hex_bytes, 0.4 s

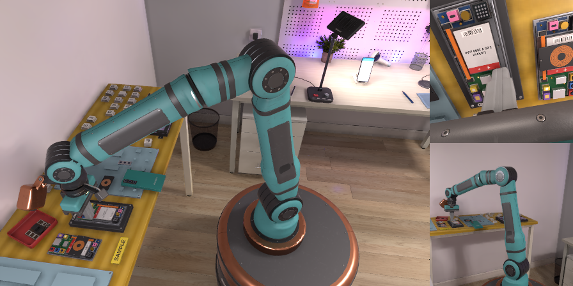R -373 772 529, -1 100 0, -14 0 -99, 0. Camera 809, 0 67 74, 100 0 0

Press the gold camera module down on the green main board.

80C7E0837800800801FF8
